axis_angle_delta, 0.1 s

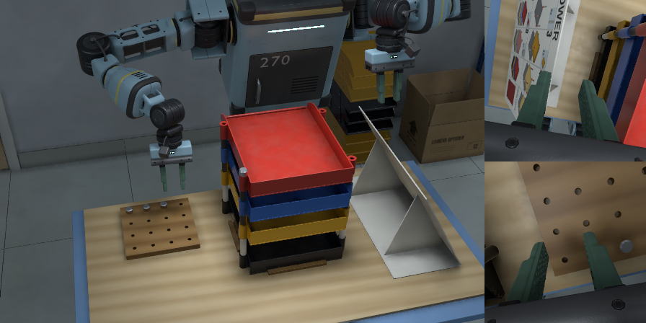R 400 -419 134, 26 -2 -97, -6 -100 0, 37. L 525 121 418, 26 1 -97, 0 -100 -1, 30. Base. Camera 1754 -544 1240, -78 18 -60, 23 97 0

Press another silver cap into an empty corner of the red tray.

right position: -3.0 -2.1 -3.6; rotation: -0.02 -0.05 -1.00 1.0
left position: 0.0 0.0 0.0
base: 0.0 0.0 0.0
